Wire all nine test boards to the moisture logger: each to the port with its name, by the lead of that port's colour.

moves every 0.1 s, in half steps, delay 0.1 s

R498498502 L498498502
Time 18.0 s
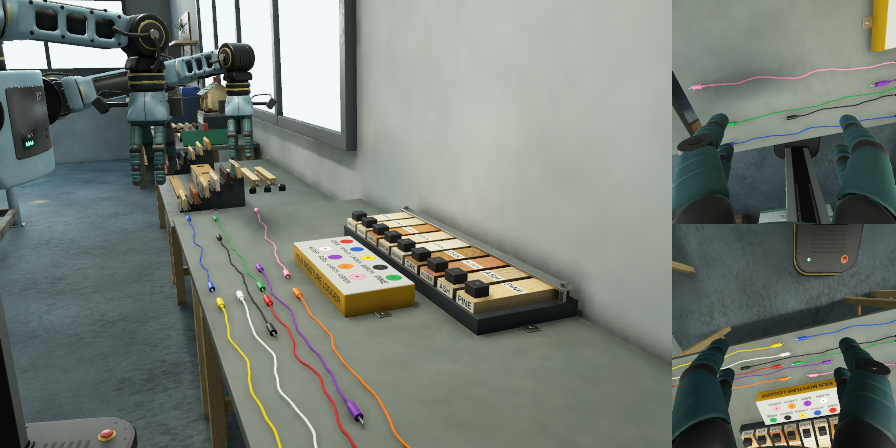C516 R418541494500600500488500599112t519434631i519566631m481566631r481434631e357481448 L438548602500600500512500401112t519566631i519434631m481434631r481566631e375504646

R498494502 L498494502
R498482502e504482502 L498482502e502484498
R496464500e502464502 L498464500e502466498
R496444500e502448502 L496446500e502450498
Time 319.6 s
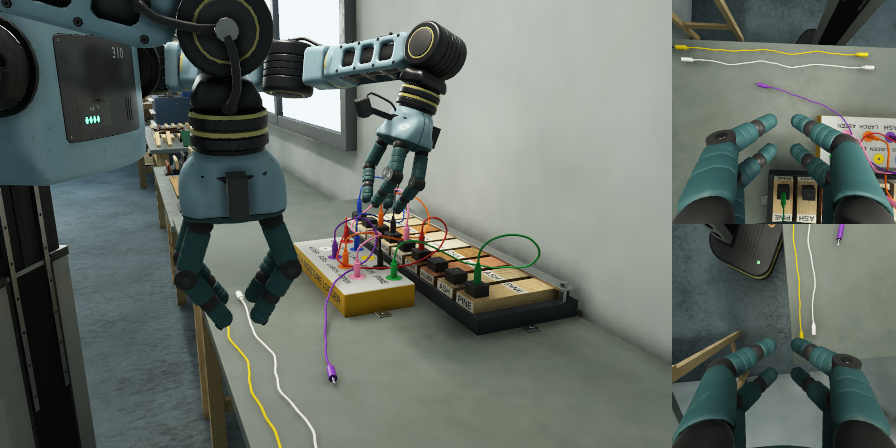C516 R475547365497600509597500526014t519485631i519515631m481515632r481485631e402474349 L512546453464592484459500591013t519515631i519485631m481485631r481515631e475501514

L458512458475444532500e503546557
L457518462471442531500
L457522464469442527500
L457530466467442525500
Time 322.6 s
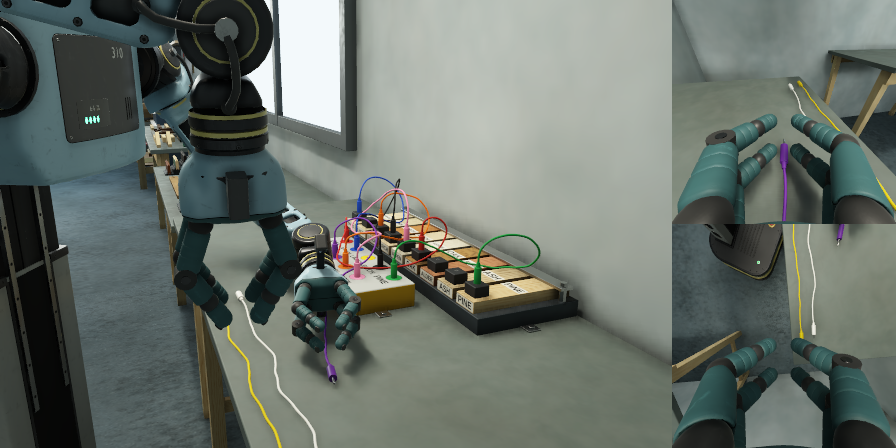C516 R475547365497600509597500526014t519485631i519515631m481515632r481485631e402474349 L493590433514526404401500486013t519515631i519485631m481485631r481515631e441555546

L500532502
L498532502
L498524502
L498518504
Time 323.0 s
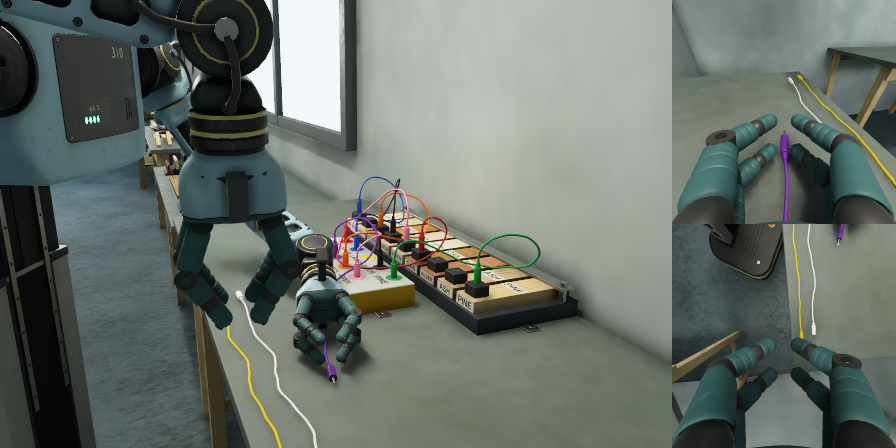C516 R475547365497600509597500526014t519485631i519515631m481515632r481485631e402474349 L493595433513526404401500487013t519515631i519485631m481485631r481515631e439557542

L500510502
hold
hold
L498500502500502500500m500500501
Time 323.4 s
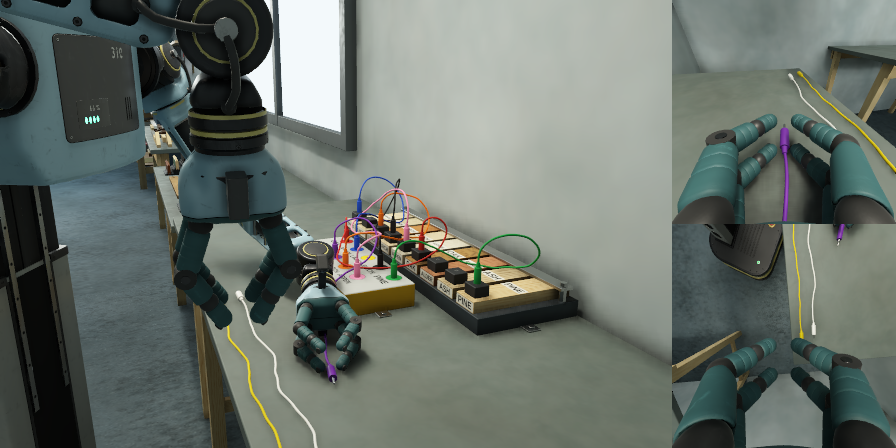C516 R475547365497600509597500526014t519485631i519515631m481515632r481485631e402474349 L493597433513526404401500487013t519515631i519485631m481485631r481515631e438558541

hold
hold
hold
Lm500509499r500491499
Lm500519493r500482494
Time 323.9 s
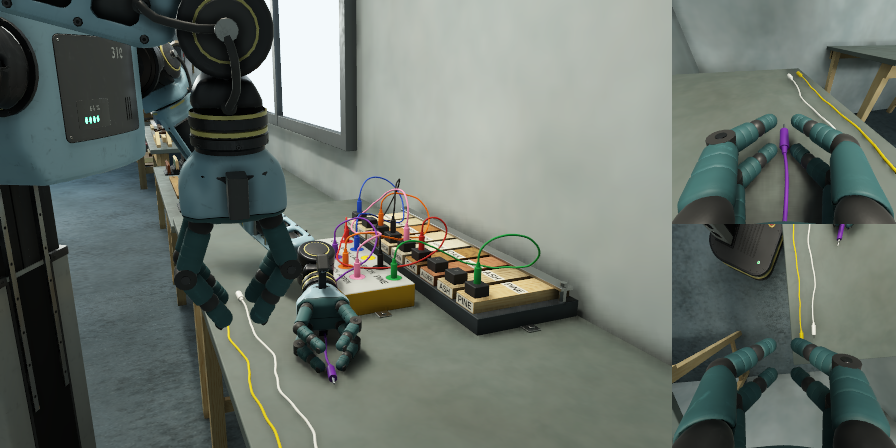C516 R475547365497600509597500526014t519485631i519515631m481515632r481485631e402474349 L493597433512526404401500488013t519515631i519485631m481485631r481515631e439558541

Lm500518493
Lm498511496r499490496
Lm498510496r499490496
Lm498510496r499490496
Lm497510496r499490496
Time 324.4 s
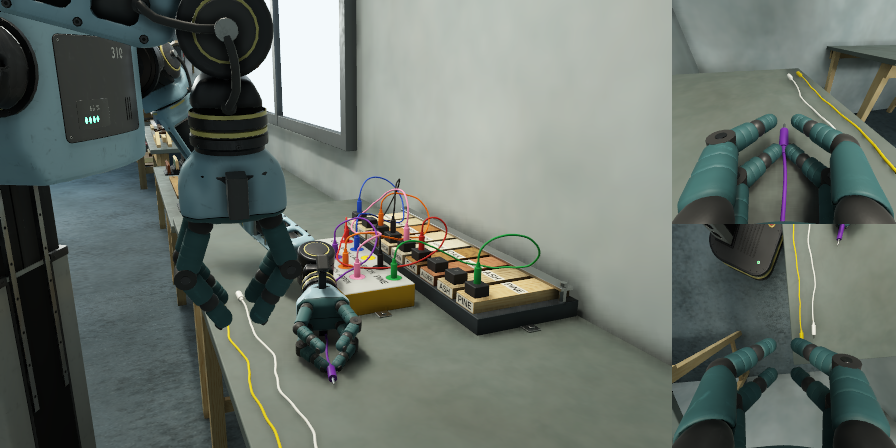C516 R475547365497600509597500526014t519485631i519515631m481515632r481485631e402474349 L493597433512526404401500488013t519515631i519485631m481491631r481509630e439558541

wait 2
L500494502
L500488502
L500474502
L498462502
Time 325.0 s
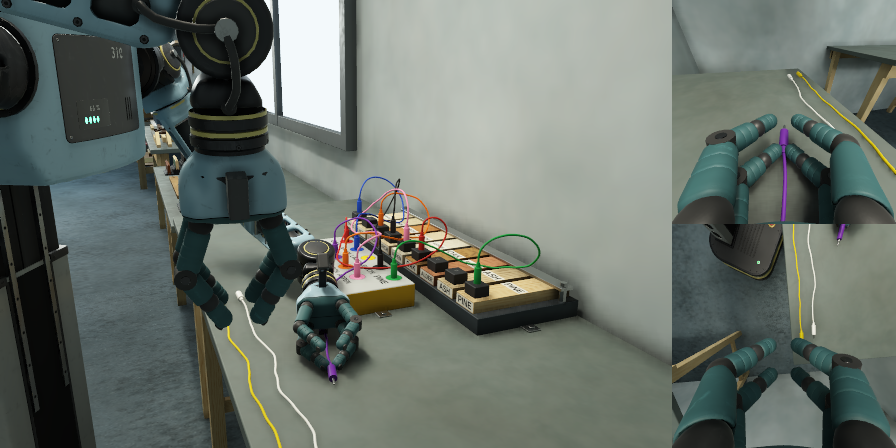C516 R475547365497600509597500526014t519485631i519515631m481515632r481485631e402474349 L493597433512526404401500488013t519515631i519485631m481491631r481509630e439558541

L498454502502502500500e526480527
L498456502504504500500e532474525
L500466502e527478517
L500482502500504500500e514488505
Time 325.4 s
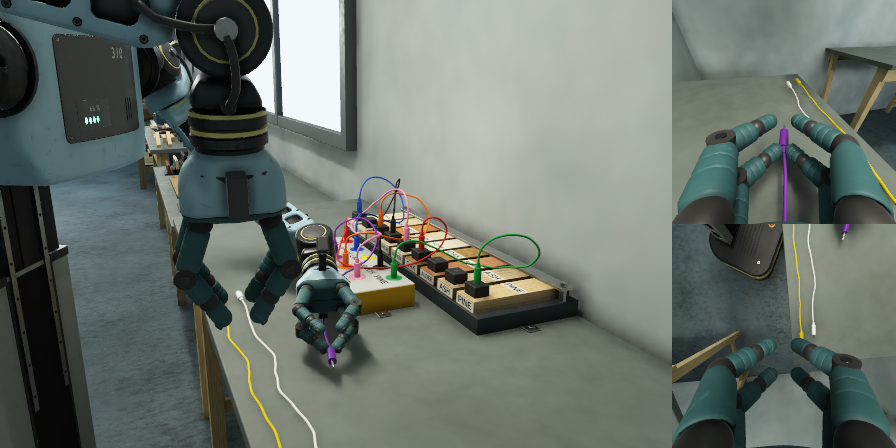C516 R475547365497600509597500526014t519485631i519515631m481515632r481485631e402474349 L493589433511528405401500489013t519515631i519485631m481491631r481509630e442555545

Le504498500
hold
hold
L498498502
L498488500504504500500
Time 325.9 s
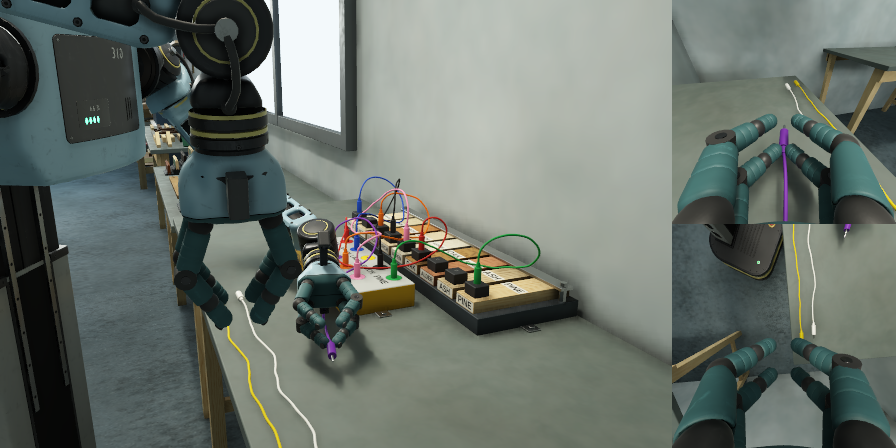C516 R475547365497600509597500526014t519485631i519515631m481515632r481485631e402474349 L493588433510527404400500490013t519515631i519485631m481491631r481509630e444554546

L500468500508512501500
L502444500516524500500
L504424500524532500500
L508412503530540499500
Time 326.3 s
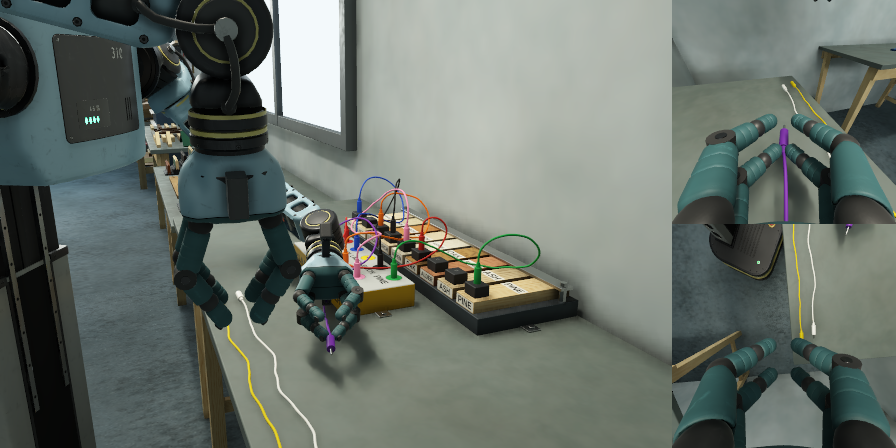C516 R475547365497600509597500526014t519485631i519515631m481515632r481485631e402474349 L493584433504531405400500496013t519515631i519485631m481491631r481509630e449550547

L510404505534546497500
L513402507537552493500
L515402511539554490500
L521406516537554487500
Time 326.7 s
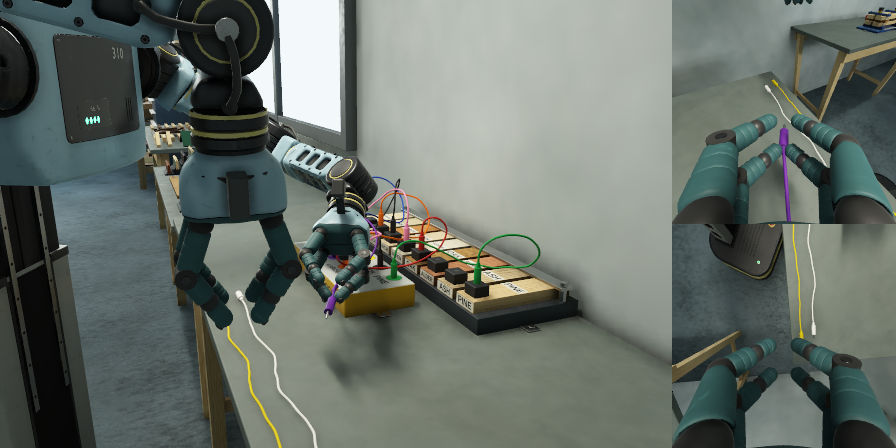C516 R475547365497600509597500526014t519485631i519515631m481515632r481485631e402474349 L494569434482549415402500521013t519515631i519485631m481491631r481509630e462537545

L524412522538554483500
L528420527536556481500
L529428531534556479500
L533436537532554477500
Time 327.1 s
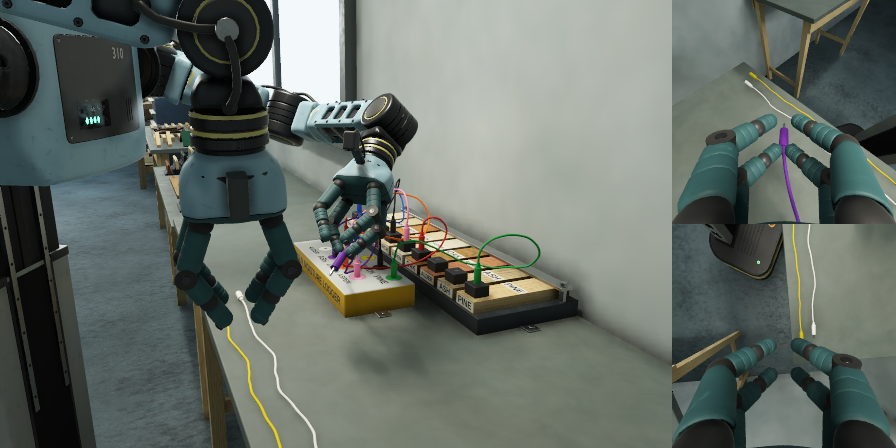C516 R475547365497600509597500526014t519485631i519515631m481515632r481485631e402474349 L498555437463568437414501551013t519515631i519485631m481491631r481509630e472522533

L536444544531554475500
L540454548527554472500
L543464554525556470500
L545472556523554468500
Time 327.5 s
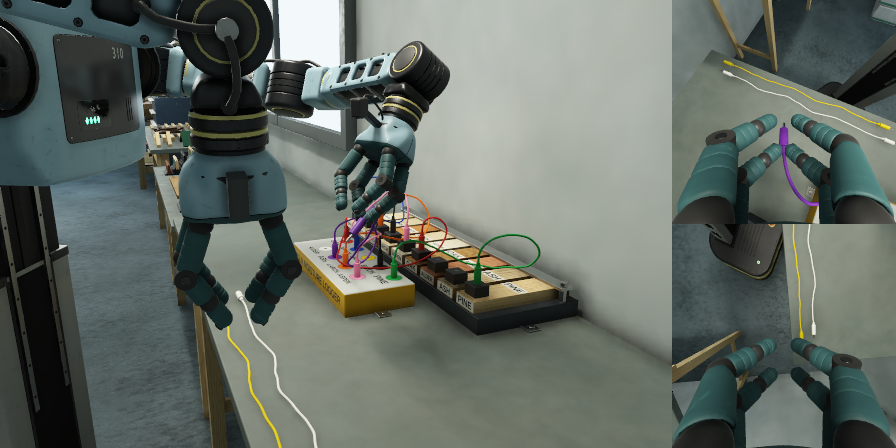C516 R475547365497600509597500526014t519485631i519515631m481515632r481485631e402474349 L505546444458583463434500575013t519515631i519485631m481491631r481509630e476508521

L546480561521554466500
Re502500500 L546488563518554463500e498456482
L548496565516556461500
L550502567512556461500
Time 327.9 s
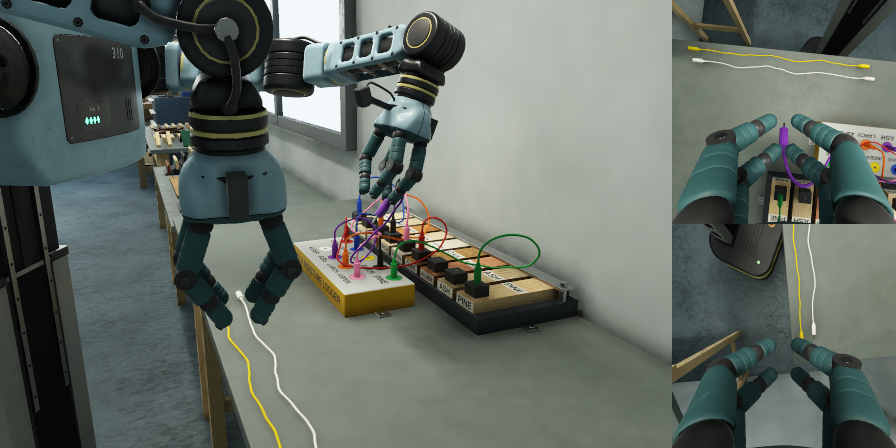C516 R475547365497600509597500526014t519485631i519515631m481515632r481485631e402474349 L513543454467593486461501592013t519515631i519485631m481491631r481509630e475499515

L552506569510554461500
L556508572506554460500
L557512574504554460500
L559518576500554462500
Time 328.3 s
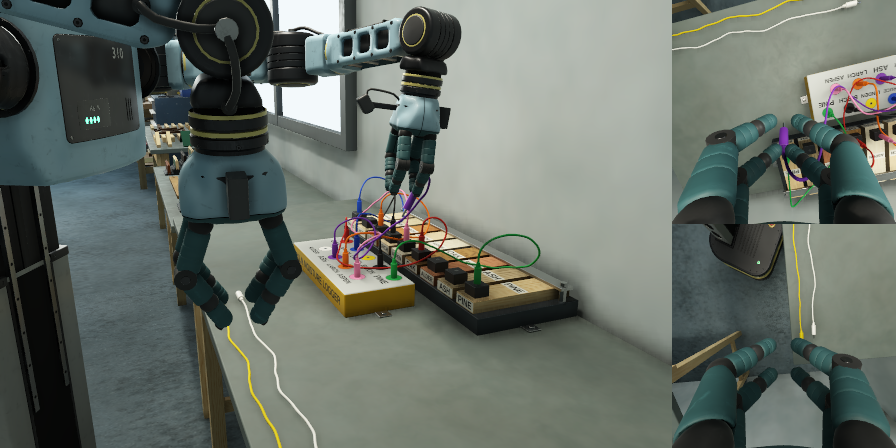C516 R475547365497600509597500526014t519485631i519515631m481515632r481485631e402474349 L523544466488599499493500600013t519515631i519485631m481491631r481509630e476496521

L561524578496552461500
L563536578492552461500e493514592
L563550578490552461500
L554568567489548465500
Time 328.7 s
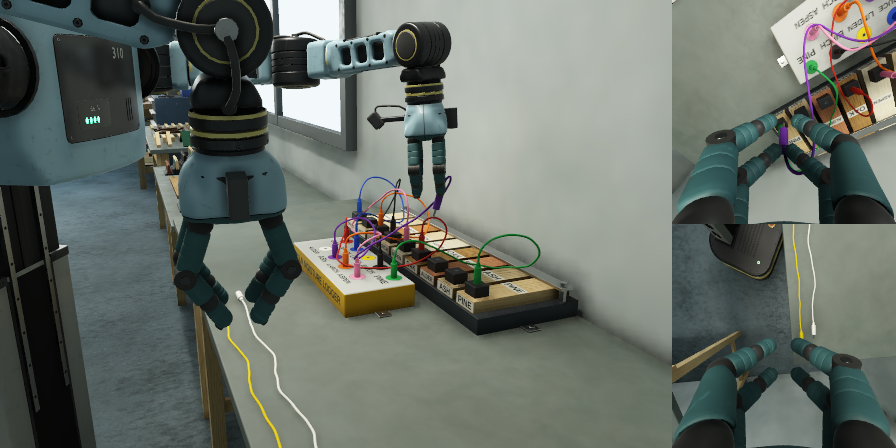C516 R475547365497600509597500526014t519485631i519515631m481515632r481485631e402475349 L535548478510599497524500597013t519515631i519485631m481491631r481509630e476498536

L537584550489540473500
L519588530490528481500
L507582515
L499564506
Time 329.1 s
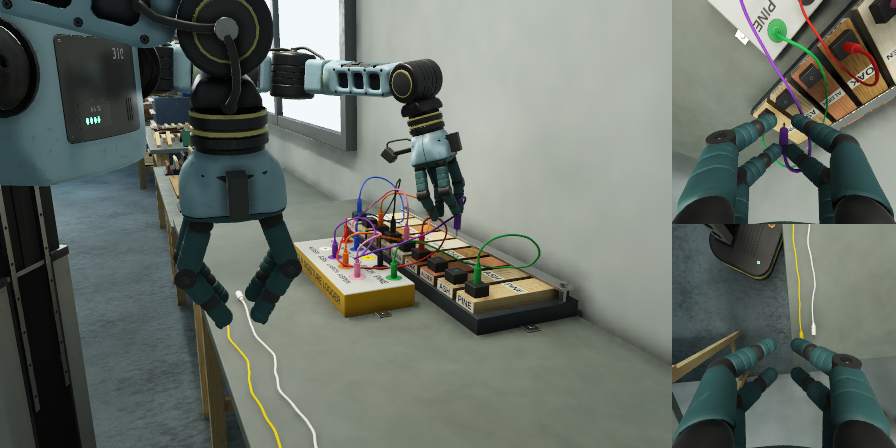C516 R475547365497600509597500526014t519485631i519515631m481515632r481485631e402475349 L543561487525596486548500588013t519515631i519485631m481491631r481509630e474505548

L498544500500502498500
L498528500
L498516502
hold
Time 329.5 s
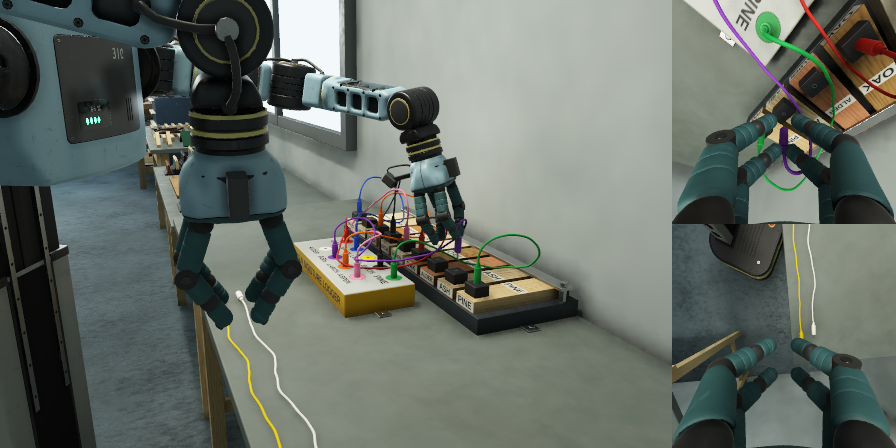C516 R475547365497600509597500526014t519485631i519515631m481515632r481485631e402475349 L544570488527595485551500586013t519515631i519485631m481491631r481509630e473509548

L498502502
hold
hold
hold
hold
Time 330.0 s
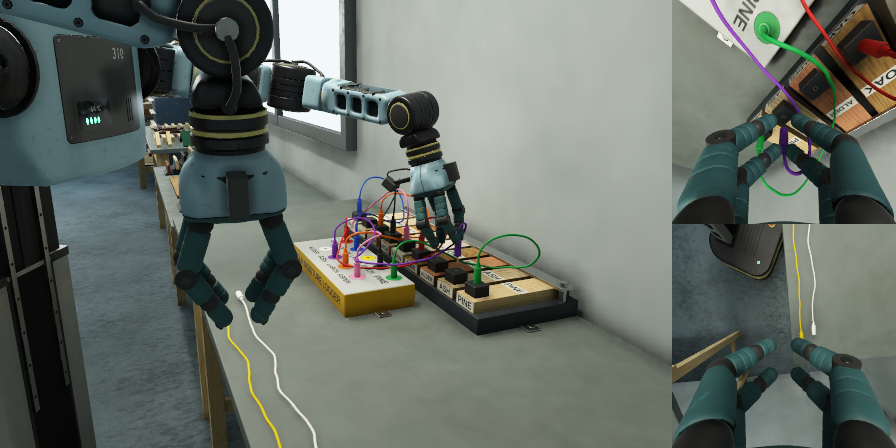C516 R475547365497600509597500526014t519485631i519515631m481515632r481485631e402475349 L544571488527595485550500586013t519515631i519485631m481491631r481509630e473509548

L498508502
L496516500
L496520500
L498516500
L498512502
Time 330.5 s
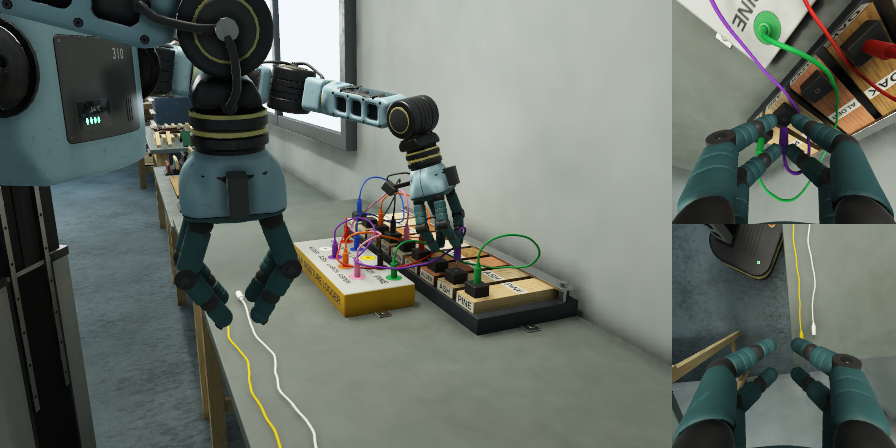C516 R475547365497600509597500526014t519485631i519515631m481515632r481485631e402475349 L543573487527595485551500586013t519515631i519485631m481491631r481509630e473510548

L498508504
L498508504
L498506502
L498506502
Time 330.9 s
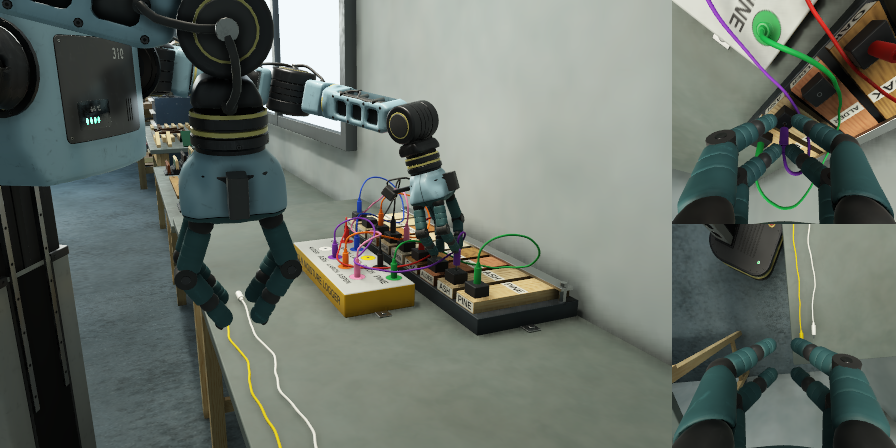C516 R475547365497600509597500526014t519485631i519515631m481515632r481485631e402475349 L543575487527595485550500586013t519515631i519485631m481491631r481509630e473511548

hold
hold
hold
L500504504
L502506504
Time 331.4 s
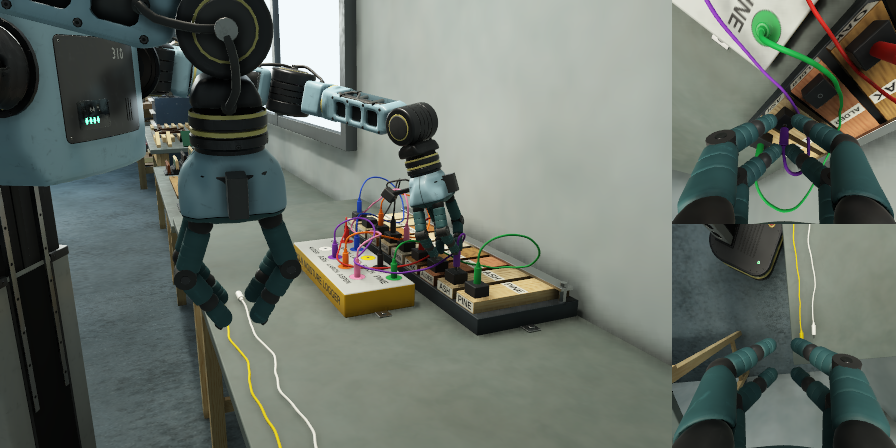C516 R475547365497600509597500526014t519485631i519515631m481515632r481485631e402475349 L543576487527595485550500586013t519515631i519485631m481491631r481509630e473512547

L502510504
L500514504
L498516504
L498520504
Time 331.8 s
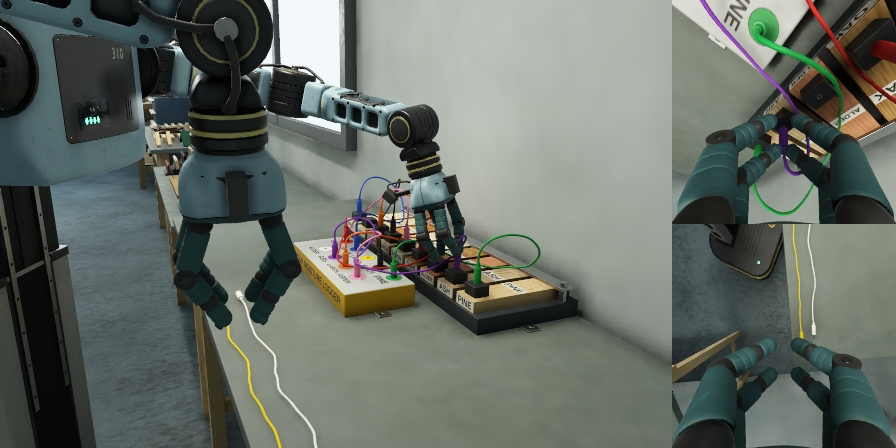C516 R475547365497600509597500526014t519485631i519515631m481515632r481485631e402475349 L544577488527595485550500586013t519515631i519485631m481491631r481509630e473512547

L498522504
L498526502
L500526502
L500528502
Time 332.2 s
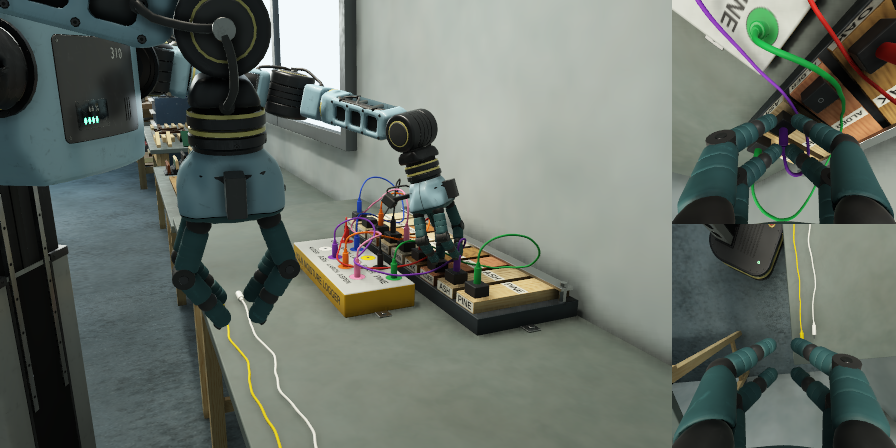C516 R474547365497600509597500526014t519485631i519515631m481515632r481485631e402474349 L544579488528595484550500586013t519515631i519485631m481491630r481509630e473513547

L500528504
hold
L500518504
L500510504
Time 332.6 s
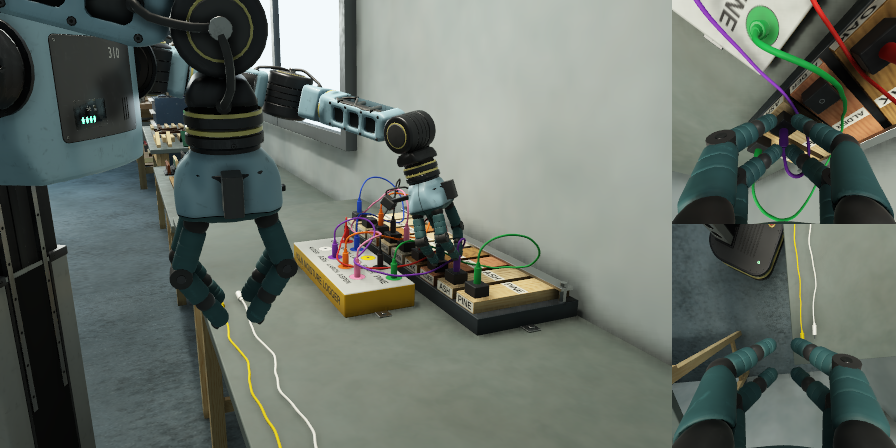C516 R474547365498600509597500526014t519485631i519515631m481515632r481485631e403474349 L544579488529594484550500586013t519515631i519485631m481491630r481509629e472514547

L500502504
L500496502
L500494502
L500494502
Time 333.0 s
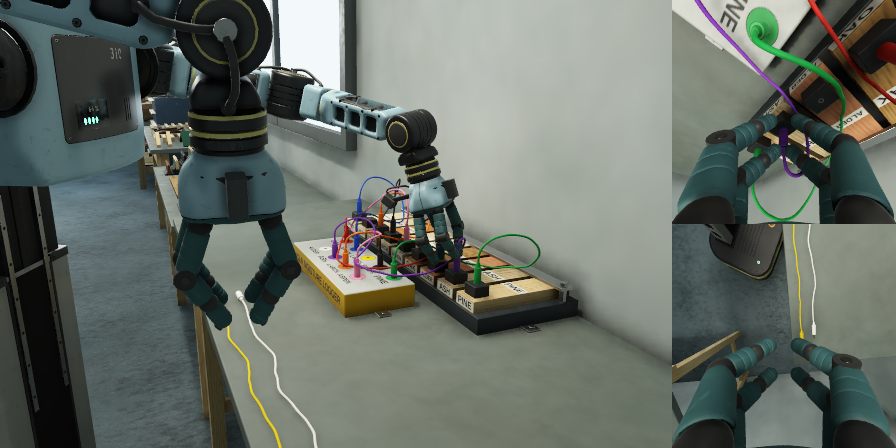C516 R475547365497600509597500526014t519485631i519515631m481515632r481485631e403475349 L544579488527595484551500586013t519515631i519485631m481490630r481508630e473513547

L498494502m500511496
hold
hold
hold
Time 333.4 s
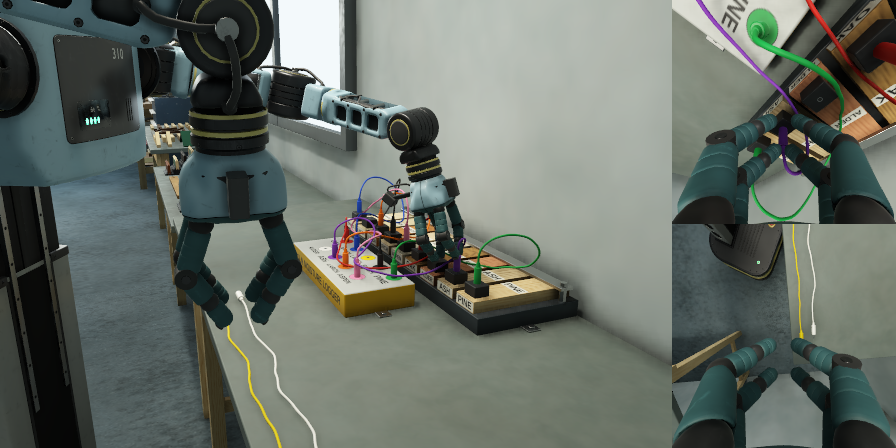C516 R475547365497600509597500526014t519485631i519515631m481515632r481485631e402475349 L544578488527595485551500586013t519515631i519485631m481490631r481508630e473513547

Lm500494500r500508501
L498496502m500492500r500509501
L498486502m500492500r500510501e504488496
L498474502m500496500r500505500
L498446502m500500501r500501500
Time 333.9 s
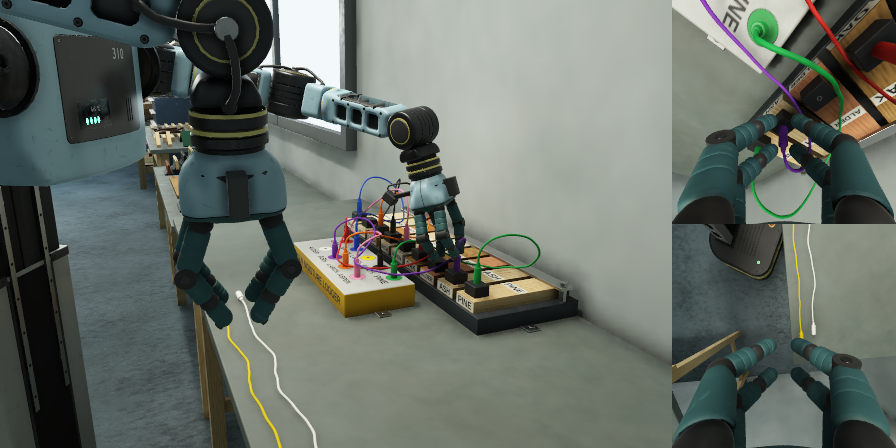C516 R475547365497600509597500526014t519485631i519515631m481515632r481485631e402475349 L544577488527595485550500586013t519515631i519485631m481485631r481515631e473512547

L498420502500498500500m500502500r500498500
L496396504500488502500
R496498504502500500500 L489384507501476506500
R494498518508504501500 L473386530503460510500
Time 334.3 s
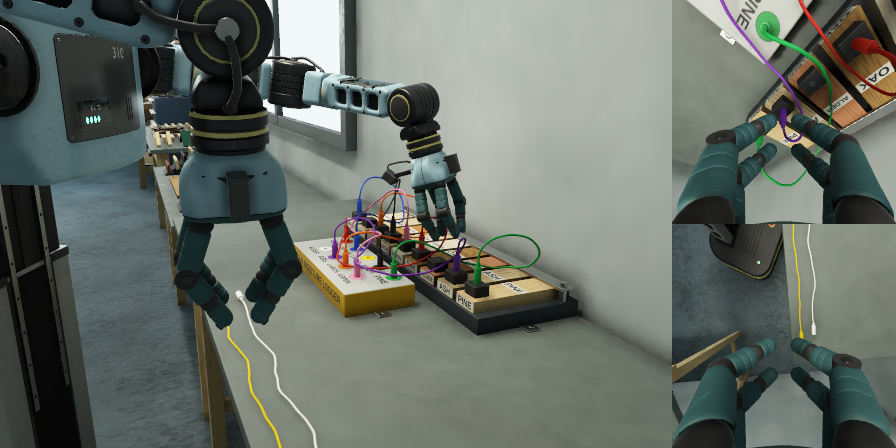C516 R475547365497600509597500526014t519485631i519515631m481515632r481485631e402474349 L544566488527595485549500587013t519515631i519485631m481484631r481516631e473507549

R491496535518508504500 L457398552505446515500e493450529
R487494555529514507500 L443424575504438516500
R483492569539518508500 L436446584504436518500
R481492575547522509500 L435466588502434520500
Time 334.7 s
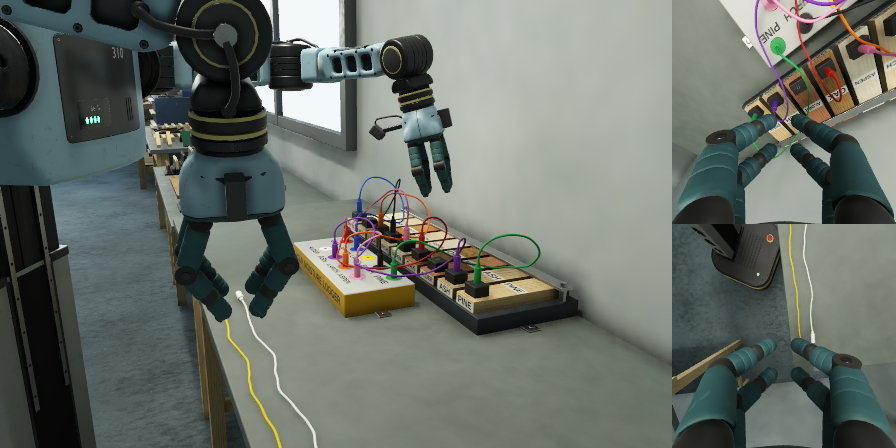C516 R474547370496598517598500522014t519485631i519515631m481515632r481485631e402475349 L538548495523597494523500597013t519515631i519485631m481485631r481515631e472499554

R481492577554524507500 L437478588500434520500
R481494575556526505500 L439486589498434520500
R481494573558526503500 L439492589498434520500
R479496570558526501500 L441496589496434520500
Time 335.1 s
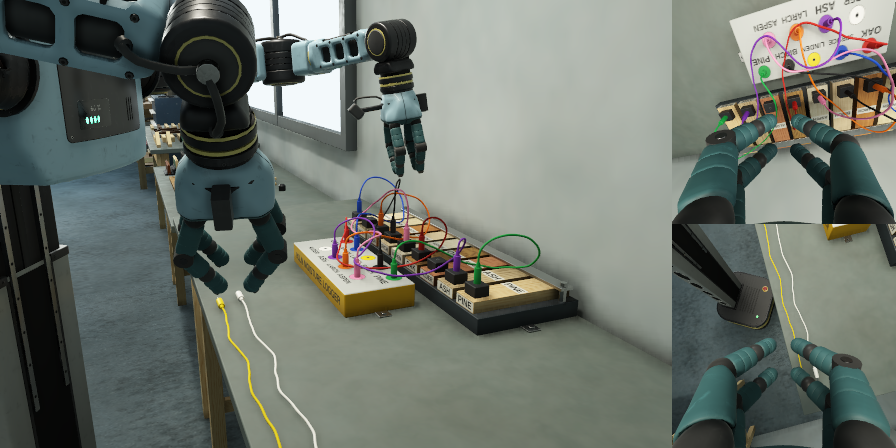C516 R471546383496589545600500508014t519485631i519515631m481515632r481485631e399480347 L527543510514599501485501599013t519515631i519485631m481485631r481515631e467497564

R477498570558526499500 L441498591494434518500
R477504570558526497500 L441500595492434517500e444500561
R475508572557526495500 L438504599490436517500e435500566
R475516570553526493500 L438508599491438515500e430498564
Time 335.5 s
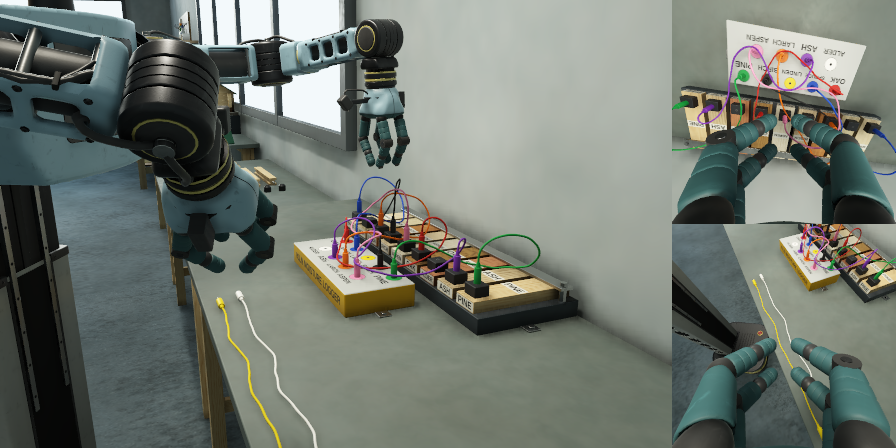C516 R468545396505569572600500493014t519485631i519515631m481515632r481485631e391490344 L518542525503600501448501586013t519515631i519485631m481485631r481515631e459497575

R476524566549524493500 L443514595491444513500
R481532550541518492500 L452520580491454509500
R487536533531514493500 L464526561493466507500
R493528515 L479520534495480506500
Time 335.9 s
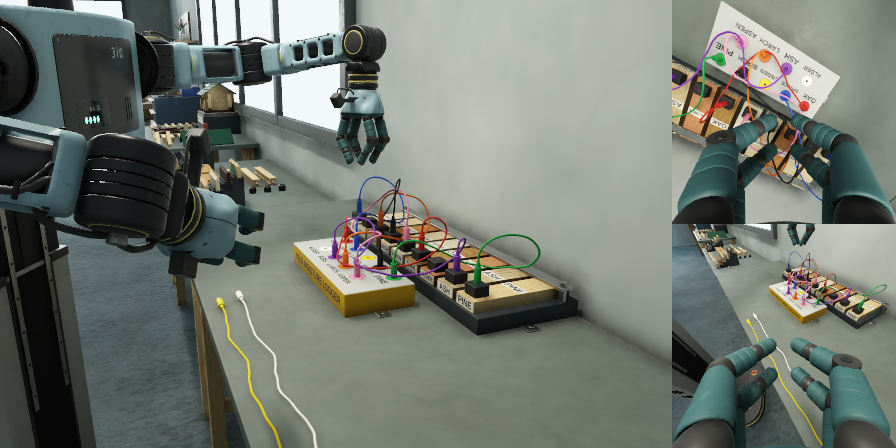C516 R465548408518545588598500480014t519485631i519515631m481515632r481485631e384499344 L508544541497600495423501564013t519515631i519485631m481485631r481515631e446498586

R495516506508504499500 L489510515
hold
hold
hold
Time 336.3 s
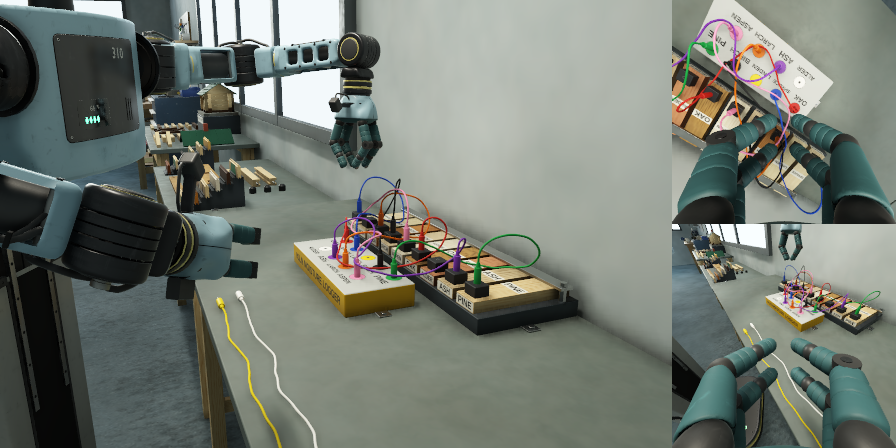C516 R464551410522537590597500476014t519485631i519515631m481515632r481485631e384500344 L505547545495600492418500557013t519515631i519485631m481485631r481515631e442498588

hold
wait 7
B500500502
B498502509
B496504521
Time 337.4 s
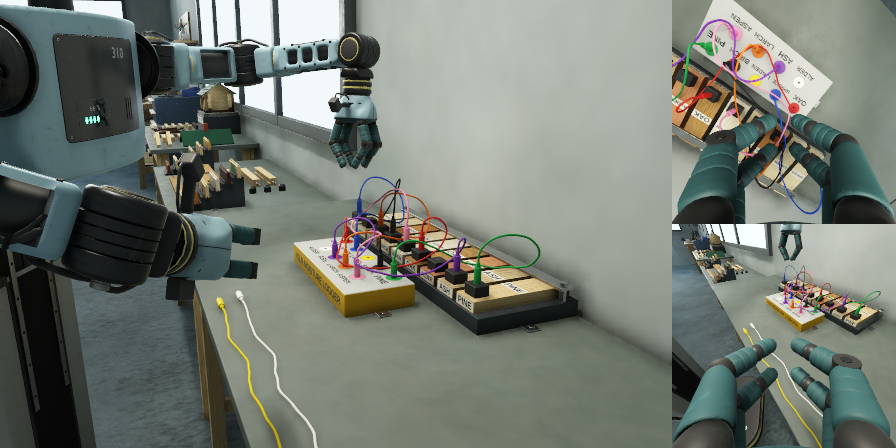C516 R464551410522537590597500476014t519485631i519515631m481515632r481485631e384500344 L505547545495600493418500557013t519515631i519485631m481485631r481515631e442498588

L498500504 B494507533
B493509543
B491511553
B489512562
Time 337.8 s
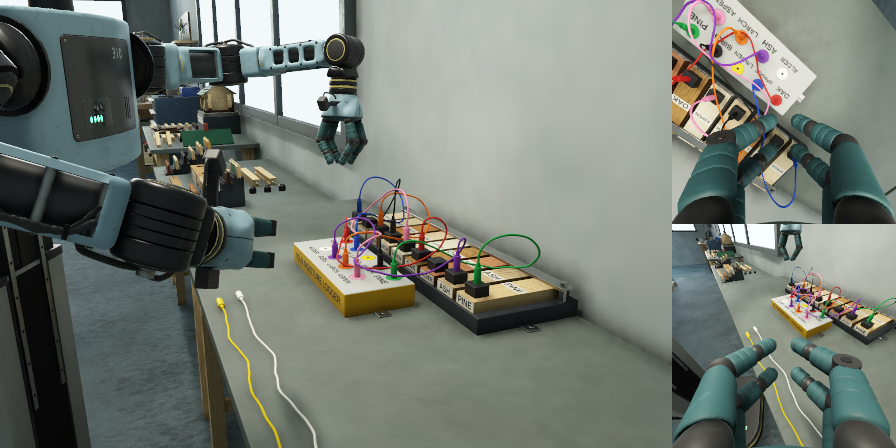C516 R468552420514537592599500485014t519485631i519515631m481515632r481485631e394500348 L497547559495600492413500549013t519515631i519485631m481485631r481515631e430498596

B488513569
B487515574
B486515578
B485516580
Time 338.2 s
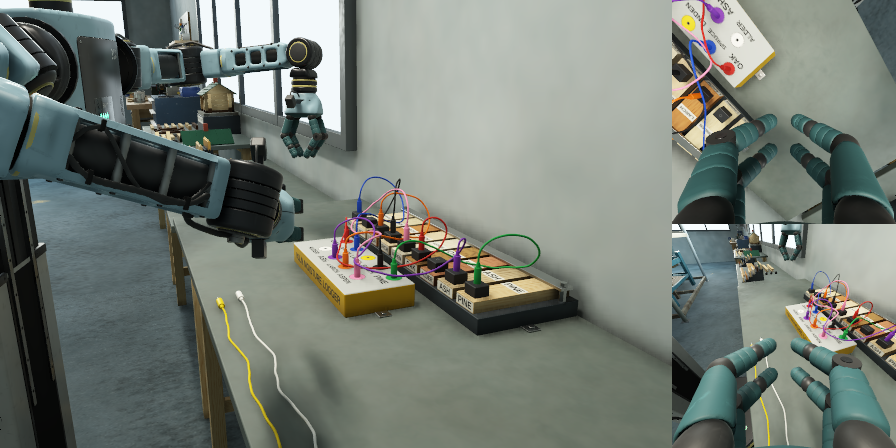C516 R473552445495537593600500505014t519485631i519515631m481515632r481485631e414500359 L473547586497600491405500531013t519515631i519485631m481485631r481515631e401498610

B485515580
B486515578
B487514575
B488514569
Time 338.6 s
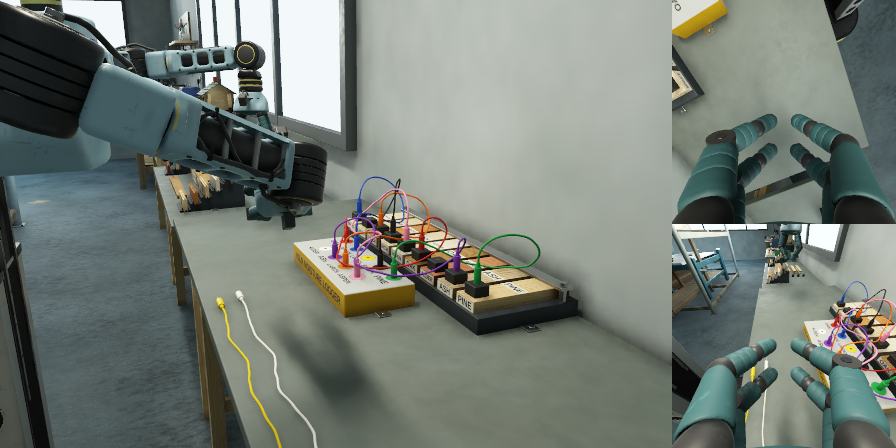C516 R471551475474538589596500528014t519485631i519515631m481515632r481485631e435500377 L439547613499600491400500508013t519515631i519485631m481485631r481515631e363498618

B489513563
B490511554
B492509545
B494507534
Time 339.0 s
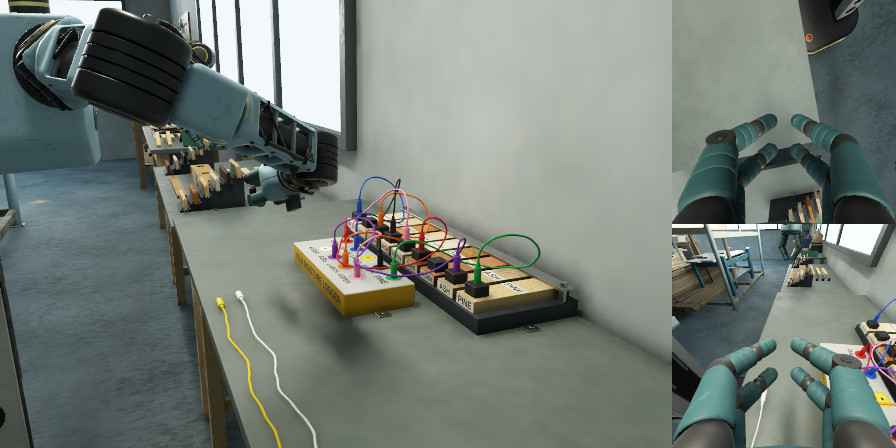C516 R465551498458538582589500546014t519485631i519515631m481515632r481485631e448499395 L407547627501600491401500489013t519515631i519485631m481485631r481515631e332498618

B496505524
B498502512
hold
hold
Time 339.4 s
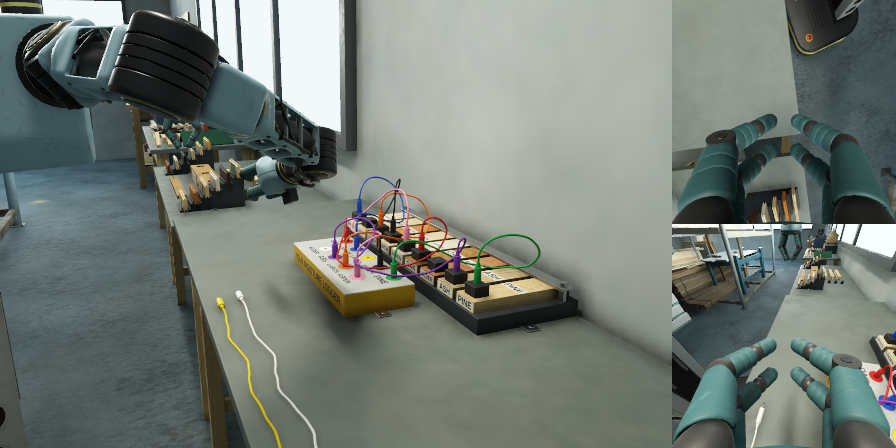C516 R462551507451538579585500552014t519485631i519515631m481515632r481485631e453499403 L394547631502600491402500481013t519515631i519485631m481485631r481515631e320498616

hold
hold
hold
hold
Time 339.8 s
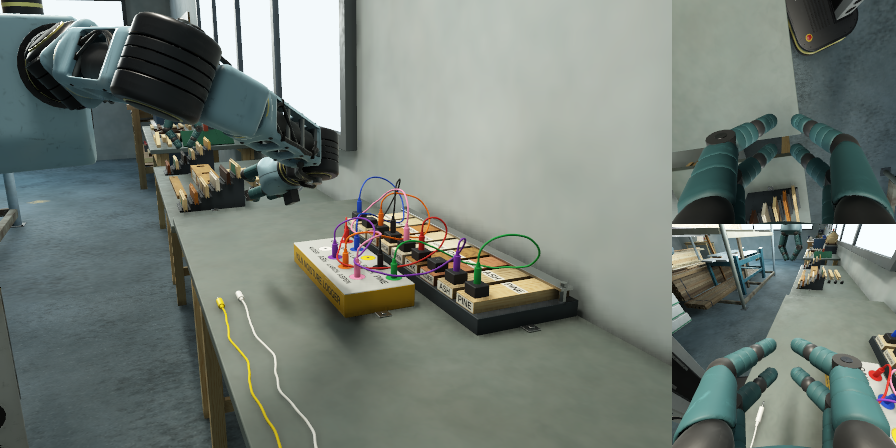C516 R462552506451537579585500552014t519485631i519515631m481515632r481485631e452500403 L395547631501600491402500482013t519515631i519485631m481485631r481515631e320498616

R501500492
R502502480502502498500
R504506462504502498500
R501514448508502499500e445560465
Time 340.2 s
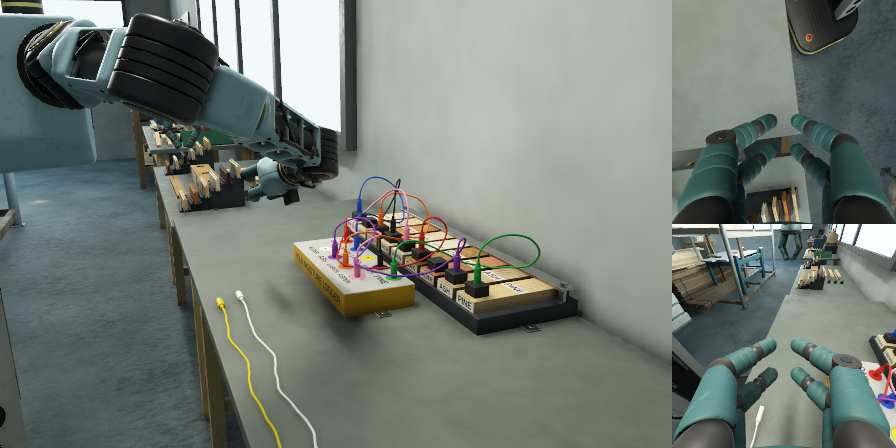C516 R462552505452537579585500552014t519485631i519515631m481515632r481485631e451501402 L395547631501600491402500482013t519515631i519485631m481485631r481515631e320498616

R498524440508504501500e429582465
R488534441508504501500e414606474
R477546450508502503500e405622489
R465554465508500505500e405630509
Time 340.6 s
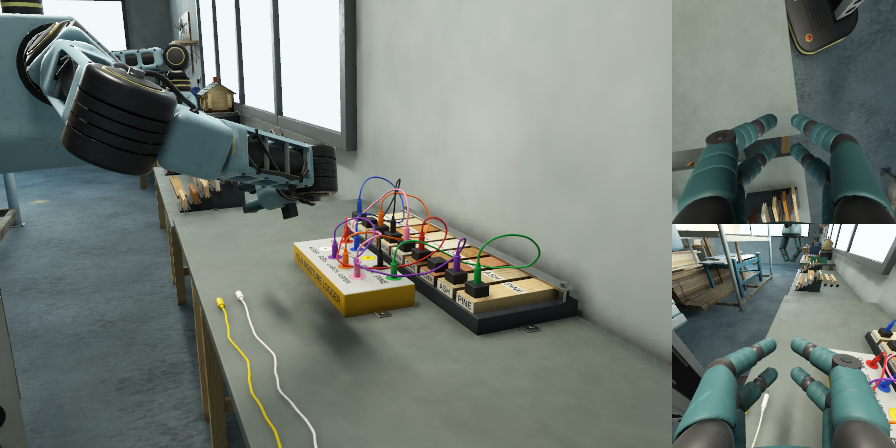C516 R462555496454534582587497550014t519485631i519515631m481515631r481485631e439514396 L395547631501600491402500482013t519515631i519485631m481485631r481515631e320498616

R457558484507498507500e411626530
R456554502505498509500e422616543
R459544512503496508500e435596548
R466534515501496506500e454572544
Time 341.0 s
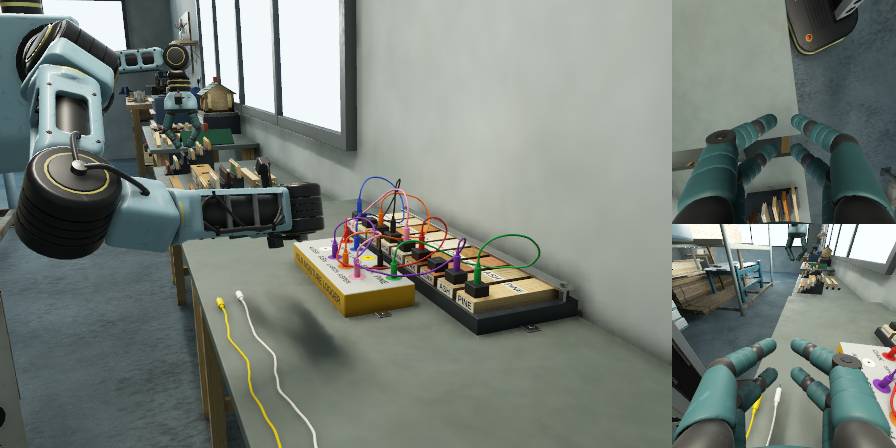C516 R456564492453528584587498550014t519485631i519515631m481515632r481485631e423535399 L395547631501600491402500482013t519515631i519485631m481485631r481515631e320498616

R477520512e471544531
R487510507
hold
R498500500500500500500
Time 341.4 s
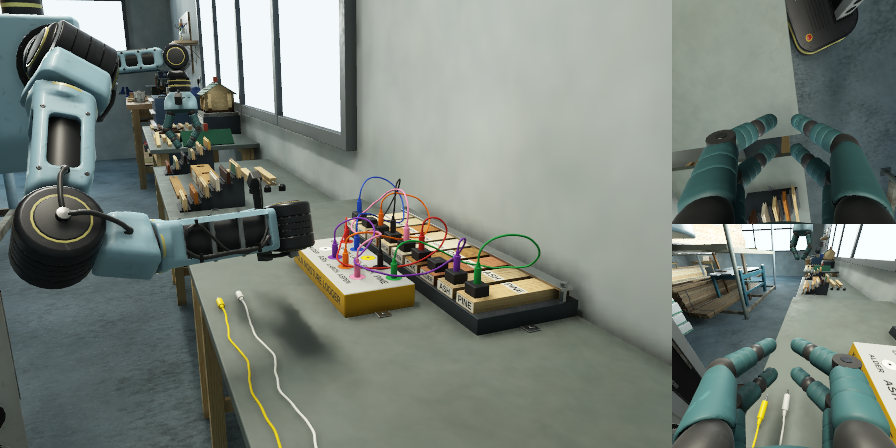C516 R452569494451526583586500551014t519485631i519515631m481515632r481485631e417545405 L395547631501600491402500482013t519515631i519485631m481485631r481515631e320498616

R498500498
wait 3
R500516498
R500534498
R500558498
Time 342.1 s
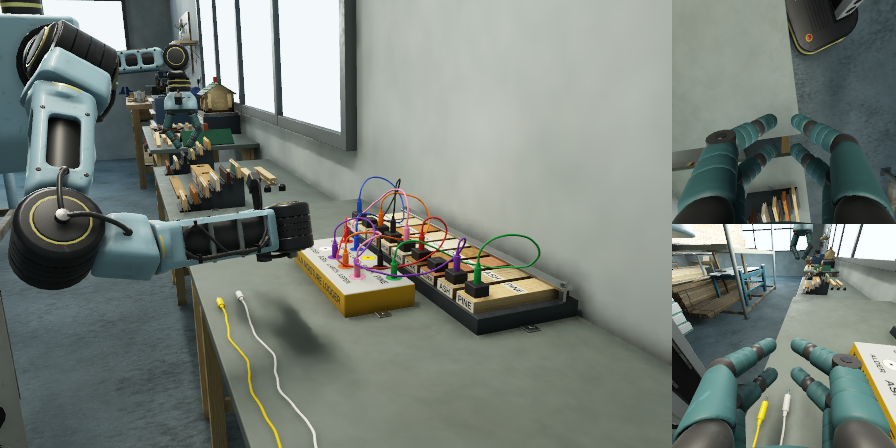C516 R452570494451526583586500551014t519485631i519515631m481515632r481485631e417545405 L394547631501600491402500482013t519515631i519485631m481485631r481515631e320498616

R498570498
R498572498
R498568498
R498552500
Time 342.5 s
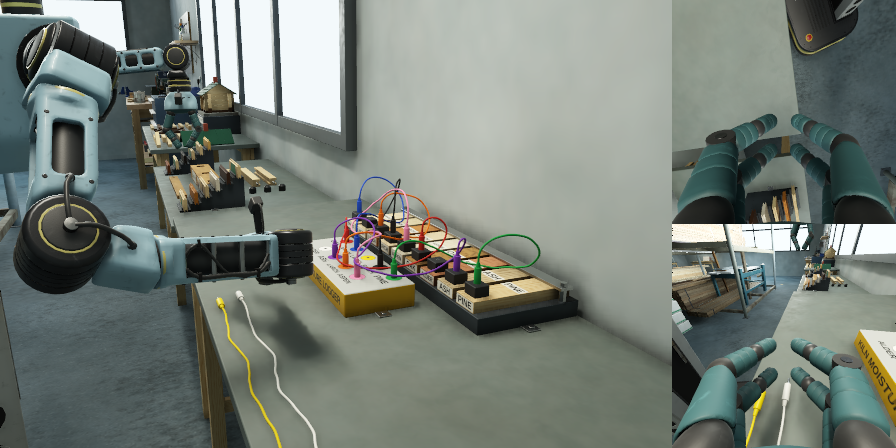C516 R452581494451526583586500551014t519485631i519515631m481515632r481485631e417548408 L395547631501600491402500482013t519515631i519485631m481485631r481515631e320498616

R498536500500500500500
R498520498
R498510498
R498506498
